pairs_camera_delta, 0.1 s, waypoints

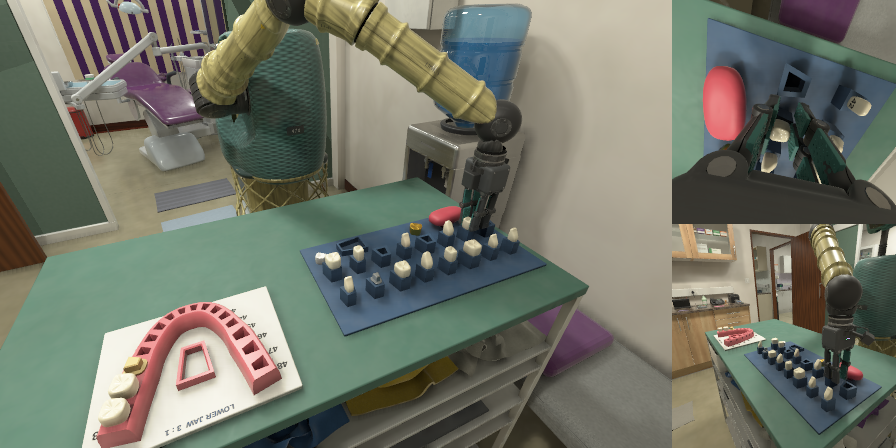R 334 -12 790, 2 85 53, 38 49 -79, 22. Base. Camera 478, -2 -84 -54

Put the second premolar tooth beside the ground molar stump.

position x=+0 y=-11 z=-7 rotation rx=+0.1 ry=-0.2 rz=+0.1 grip=-8 | base forward=+0 left=+0 turn_left=+0.0
